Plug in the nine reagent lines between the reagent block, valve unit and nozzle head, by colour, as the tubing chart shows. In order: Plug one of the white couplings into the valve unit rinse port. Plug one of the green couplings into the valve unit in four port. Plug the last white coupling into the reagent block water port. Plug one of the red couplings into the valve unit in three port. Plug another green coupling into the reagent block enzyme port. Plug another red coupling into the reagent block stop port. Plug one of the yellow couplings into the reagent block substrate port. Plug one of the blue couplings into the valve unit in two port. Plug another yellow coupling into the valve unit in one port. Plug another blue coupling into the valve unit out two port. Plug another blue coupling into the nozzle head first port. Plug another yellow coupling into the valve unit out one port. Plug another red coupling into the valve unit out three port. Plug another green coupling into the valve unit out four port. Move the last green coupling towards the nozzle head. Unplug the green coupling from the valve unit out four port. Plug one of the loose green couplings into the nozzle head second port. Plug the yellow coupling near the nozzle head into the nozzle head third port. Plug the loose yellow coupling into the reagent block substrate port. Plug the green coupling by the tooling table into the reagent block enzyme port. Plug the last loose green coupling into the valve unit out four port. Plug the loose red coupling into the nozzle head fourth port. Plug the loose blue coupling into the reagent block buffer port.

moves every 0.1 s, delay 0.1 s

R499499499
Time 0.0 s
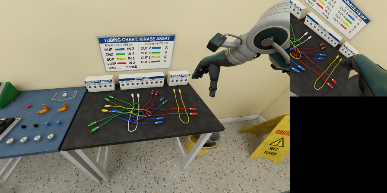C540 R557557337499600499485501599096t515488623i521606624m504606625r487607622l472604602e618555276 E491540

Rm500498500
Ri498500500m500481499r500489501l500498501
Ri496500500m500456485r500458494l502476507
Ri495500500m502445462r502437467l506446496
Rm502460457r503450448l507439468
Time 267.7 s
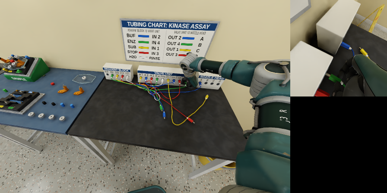C546 R571621394474592531594531486001t518535607i518557608m507545563r490544555l478542550e591546309 E488546

hold
R499498501t500511494i502489493
R500500501t501513493i503487491r500499500
R500501502t501515492i503486490
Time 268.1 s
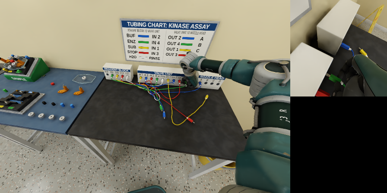C546 R571621394474592531594531486001t517535607i518557608m507545563r490544555l478542550e591546309 E488546

R500501501t502517490i504484488
Rt503519489i504482487
Rt503521487i504480485
hold
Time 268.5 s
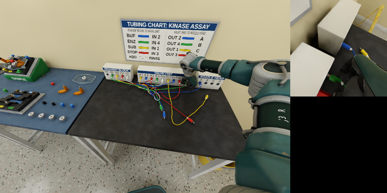C546 R571621395474592531594531486001t517535607i519557608m507545563r490543555l478542550e591546310 E488546

hold
R500499501499501500500
R500498502498502500500
R500498504497503501500
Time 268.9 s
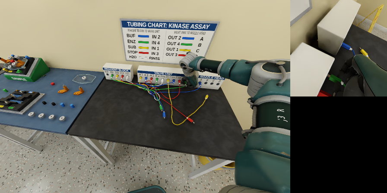C546 R571621395475592530594531484001t517535607i519557608m507545563r490543555l478542550e589546311 E488546

R501498506497504501500
R501498508498505500500
R501498509500504500500
R501498510501503500500
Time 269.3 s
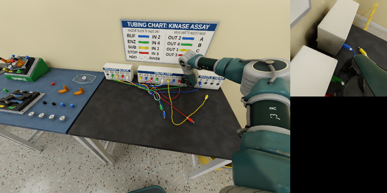C546 R572621398476593528592531477001t515535606i519557608m507545563r490543555l478542550e586547314 E488546

R502499511501503500500
R501498510
R500498508500501500500
hold
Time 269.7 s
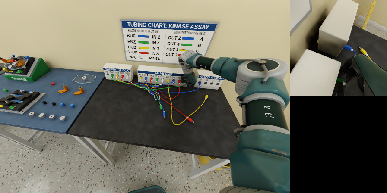C546 R572621399477593529592531474001t512536606i519558609m507545563r490543555l478542550e583548315 E488546

R499498505
hold
hold
R498498502t504511494i502489493
R498498500t500499500i500499500
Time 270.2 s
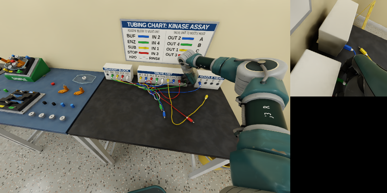C546 R572621399477593529592531474001t512536606i519558609m507545563r490543555l478542550e583548315 E488546

R498498499i500501500
Rt500498500i500502500
Rt500497501i500502500
Rt500497500i500502499
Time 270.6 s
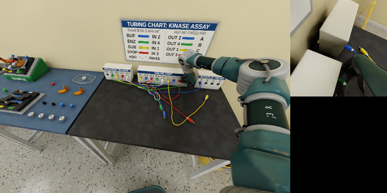C546 R571620398477593530592531474004t512534606i519560609m507545563r490543555l478542550e584547314 E488546

Rt502495501i499506499m500499504r500499504l501498502
R499498498t504497500m500498507l501498505
R501492494i499503499m500498507r500498507l500499504
R502485489500501500500t503499500m500500506r500499504l500499506
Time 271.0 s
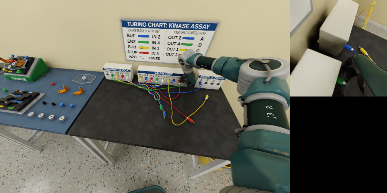C546 R572619398477593529592531475010t515530606i518566608m507543569r490541560l478540554e585547313 E488546

R499479481500506499500i500499500m500500505e509486492
R493477474500514498500r500500502l501499504
R482481471500526498500r500499503
R474488472499537497500r500500502
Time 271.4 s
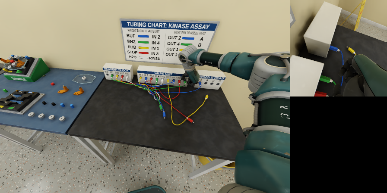C546 R569611389485593534585530456010t517529606i518565608m507543574r490540564l479539559e588541311 E488546

R469493474498543496500r500500502
R469495476497544496500
R469498477497544497500
R470499479497545497500
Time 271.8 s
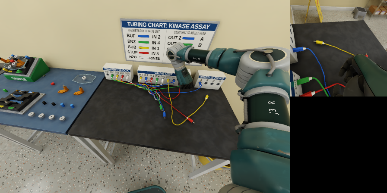C546 R558609379511594532544524414010t517529606i518565608m507543574r490540566l479539560e578541316 E488546

R471501481496545497500e473508513
R471503484496544498500
R471505486496544499500
R472507488496544500500
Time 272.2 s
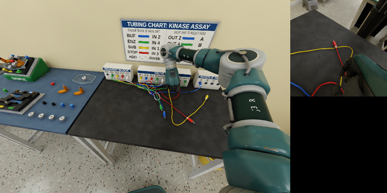C546 R546610371530595513483518403010t517529606i518565608m507543574r490540566l479539560e569545321 E488546

R473508489496544501500
R474510491496544502500
R475512493496544502500
R476514494497543502500
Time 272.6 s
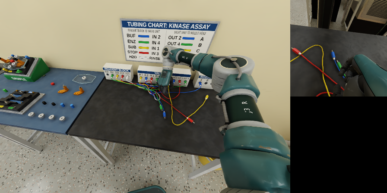C546 R535614367529595486427512432010t517529606i518565608m507543574r490540566l479539560e569551321 E488546

R477514496498540503500
R480514498498537503500e518507493
R484512499499529503500
R488509499500520502500
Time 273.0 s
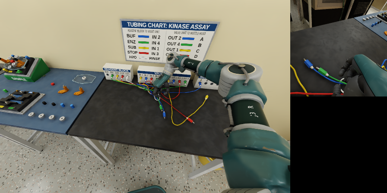C546 R526621366514595471403508477010t517529606i518565608m507543574r490540566l479539560e577554318 E488546

R493505499500511502500
hold
hold
hold
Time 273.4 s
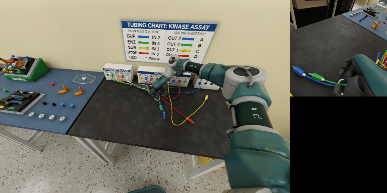C546 R524622366510595470401506487010t517529606i518565608m507543574r490540566l479539560e579555317 E488546

R501501488503499500500
R503504477505499500500
R506505467507499501500
R506506462508498501500
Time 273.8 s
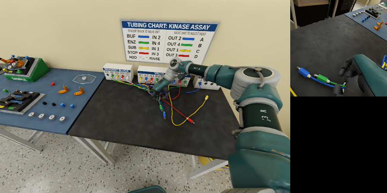C546 R526624358510596476401507486010t517529606i518565608m507543574r490540566l479539560e588554312 E488546

R505507460509498501500
R504508463508499502500
R502512475505499502500
R501517487
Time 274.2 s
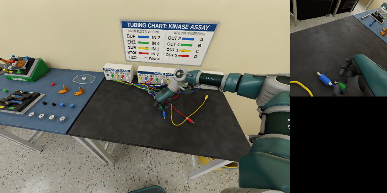C546 R528628345508599487401506485010t517529606i518565608m507543574r490540566l479539560e600554303 E488546

R499516496500500500500
R499511500
R499505505
R498501509
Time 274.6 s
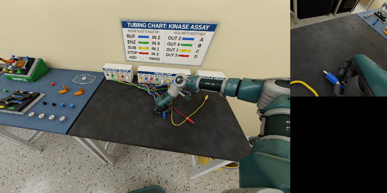C546 R528633345508599487401506485010t517529606i518565608m507543574r490540566l479539560e599556303 E488546

R496499512
R496500513
R497500513
R497499513e491499509
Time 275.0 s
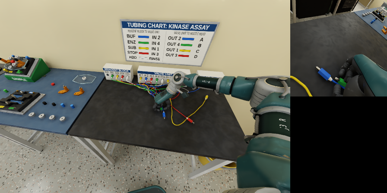C546 R527633351508599487401506485010t517529606i518565608m507543574r490540566l479539560e596556306 E488546

R498499513
R497499513
R497500512
R498500509
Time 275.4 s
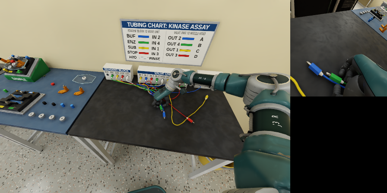C546 R526633357508599487401506485010t517529606i518565608m507543574r490540566l479539560e591556310 E488546

R500500499
R501501489
R501501489
hold
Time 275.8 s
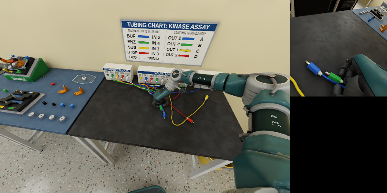C546 R526633355508599487401506485010t517529606i518564607m507543574r490540566l479539560e593556309 E488546

R499500498
hold
Rt501503500i500498501
R500501498t500505500i500496501
R500502499i500496501
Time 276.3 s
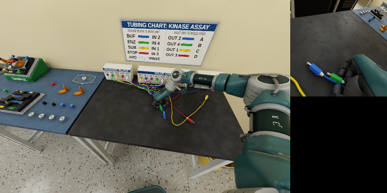C546 R526633355508599487401506485007t517531607i518563608m507543574r490540566l479539560e593556309 E488546

R500502499i500501500
Rt500503500i500501500
hold
Rt501503500
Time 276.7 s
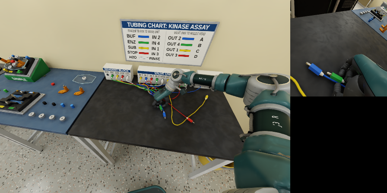C546 R526633355508599487401506485005t517533607i518563607m507543574r490540566l479539560e593556309 E488546

Rt501503500
hold
Rt500503499
hold
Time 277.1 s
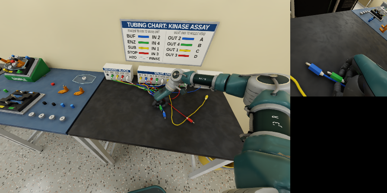C546 R526633355508599487401506485004t517534607i518563607m507543574r490540566l479539560e593556309 E488546

hold
Rt500501500
R499499499t501506496i501493497m500500499r500500499l500501499
Rt502514491i502486493m500500497r500500497l500500497
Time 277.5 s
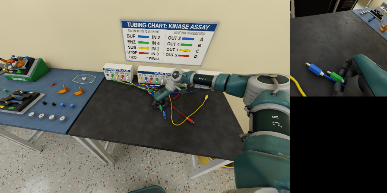C546 R526633355508599487401506485003t517535607i518563607m507543574r490540566l479539559e593556309 E488546

Rt503520487i504481489l501500497
Rm500500497r500500497l501500497
Ri503485492m500500497r500500497l501501497
Rt502515492i503487494m500500498l500500498
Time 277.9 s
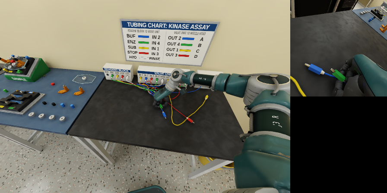C546 R526633355508599487401506485000t518540603i519556604m507543569r491540562l479539555e593556309 E488546

R499501499t501508496i501492497m499500500r499500500l501500500
R499502499t500497501i500501501m500499503r499500503l500500502
Rt500489504i499507502m500500505r500500504l500500502
Rt500489504i499508502m500501505r500501503l500500502
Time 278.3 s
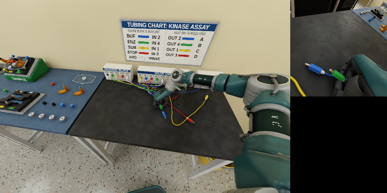C546 R526633355508599487401506485000t518536605i519558606m507543571r490540563l479539556e593556309 E488546

Rt500490503i499508503m499501504r500500502l500500502
R500501498t500493501i499506502r500500502
Rt499495500i499505502l500500502
hold
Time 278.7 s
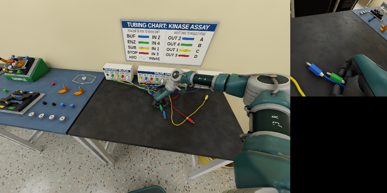C546 R526633355508599487401506485012t518527607i518564607m506544575r490540566l479539559e593556309 E488546

Rt499500499i499502501
Rt500506498i500497499m500500498r500500499l500500499
Rt501510497i501493498m501500497r500500497l500500497
R499499499t502512495i502490496m501500497l501500497
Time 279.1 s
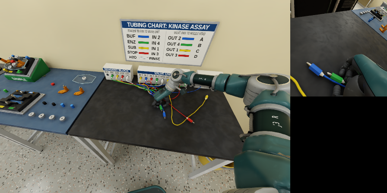C546 R526633355508599487401506485007t517531605i518562606m506543573r490540565l478539558e593556309 E488546

R500494499t501508497i501493497m500500497r500500497
R500486499t500495502i499506503m500500502r500500502l500500502
R499477500t499491504i498510505r500500502l500500502
R498472505498500499500t499491504i498510504
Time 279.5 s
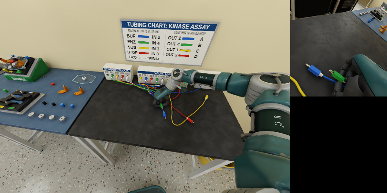C546 R526628355508599487401506485008t518531606i518564608m507543573r490540565l479539558e593554308 E488546

R497474516492500498500t500498501i500502501r500500501l500500501
R495480526488501498500i500498499l500500501
R494493524489501498500t500502499
R496504516492500498500
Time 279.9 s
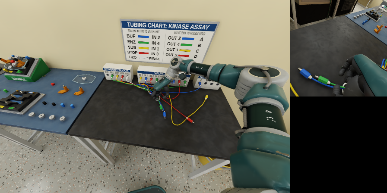C546 R525620363510596474401506485011t518529607i517565608m507543574r490540566l479539559e583553315 E488546

R499505507496500499500
hold
hold
R499500498
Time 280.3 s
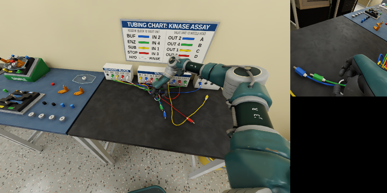C546 R525621365511595470401506485010t517529606i517565608m507543574r490540566l479539559e579555317 E488546

hold
hold
R499500499
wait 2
R499500496
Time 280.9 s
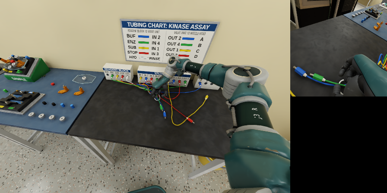C546 R525622365511595470401506485010t517529606i517565608m507543574r490540566l479539559e579555317 E488546

R501503485501499497500
R503506474501498495500
R503511471501498495500
R502516476501499496500
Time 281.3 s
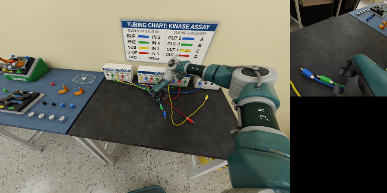C546 R526625357517594472402512483010t517529606i517565608m507543574r490540566l479539559e584554314 E488546

R501517486
R499515495
R495508498500499500500
R492502498
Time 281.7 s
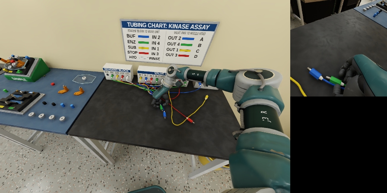C546 R526631354519594472403514482010t517529606i517565608m507543574r490540566l479539559e585555314 E488546

R494501498500500502500
R498503498499500504500
R501505499499500505500
R501506499499500505500
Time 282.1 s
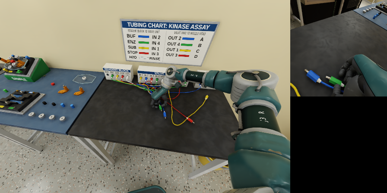C546 R524632354514595471402509481010t517529606i517565608m507543574r490540566l479539559e585557314 E488546

hold
hold
hold
Rt500503500i501495500
R500503499
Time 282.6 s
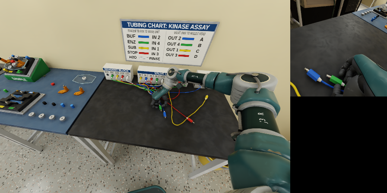C546 R524633354512595471402506482009t518530606i518564608m507543574r490540566l479539559e585558314 E488546

Ri501495500
Rt499498501i500496501
Ri500496501
Ri500495500
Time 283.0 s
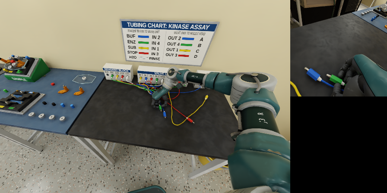C546 R524633354512595471402506482006t518530606i519558608m507543574r490540566l479539559e585559314 E488546

R500503498i500495500
Rt500508498i501494496m500500499r500500499l500500499
Rt501516493i503487491m500500497r500500497l500500497
Rt502523489i504482486l501500497
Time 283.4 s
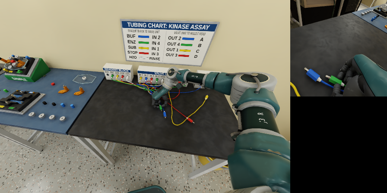C546 R524633354512595471402507482002t519532606i519555607m507544573r490540565l478539558e585559314 E488546

Ri504481487m500500497r500500497
Rt501521488m500500497r500500497l501501498
Ri504480487m500500497l501501498
Ri504480486m500500497r500500497l500500498
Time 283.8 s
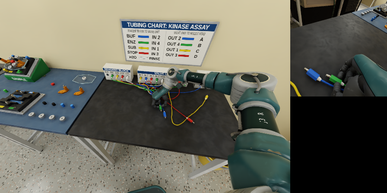C546 R524633354512595471402506482001t519533606i519555608m507544569r490540561l479540555e585558314 E488546

Rt501521487m500500497r500500497l500500498
hold
Ri505479486m500500497r500501498l500501498
hold
